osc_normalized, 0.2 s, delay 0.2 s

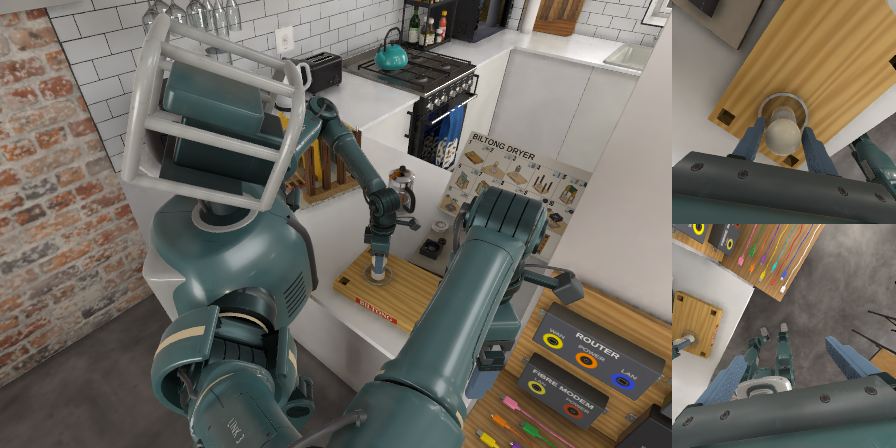R 357 -207 439, 0 0 -100, 0 -100 0, 110. L 332 285 90, 0 0 -100, -21 -98 0, 51. Base. Camera 184 -497 899, 3 76 -65, 100 -4 0

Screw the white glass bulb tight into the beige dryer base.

[0.000, 0.000, 0.000, 0.000, 0.000, 0.000, -1.00, -0.001, 0.002, -0.001, 0.000, 0.000, 0.640, 0.08, 0.000, 0.000, 0.000]
